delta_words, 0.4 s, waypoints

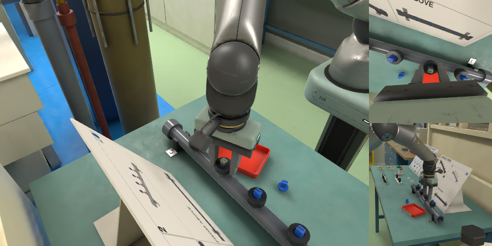R 61 436 344, 0 100 0, -86 0 51, 33. Camera 515, -3 68 73, 100 4 0

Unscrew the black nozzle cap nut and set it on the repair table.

R up 1 tipaway 0 open 15
